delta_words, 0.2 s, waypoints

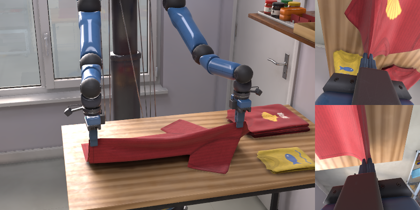R -240 786 1482, 0 100 0, 28 0 -96, 4. L 352 786 1657, 0 100 0, -28 0 96, 4. Base. Camera 944, 0 39 92, 100 -1 0

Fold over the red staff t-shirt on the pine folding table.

R left 1 up 20 away 1 tipaway 0 close 3 L up 21 away 1 ccw 1 close 4 B500499500
